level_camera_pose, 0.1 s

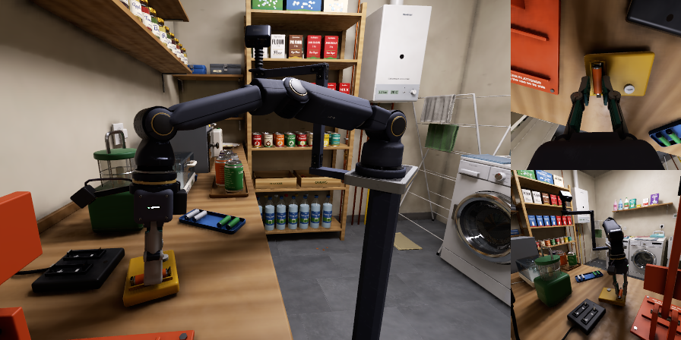R -163 244 331, -6 99 -15, -36 12 93, 20. Camera 288, 0 24 97, 100 0 0
R459561333494599485464512593020

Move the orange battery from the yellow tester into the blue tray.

R460562332492600495464502593020
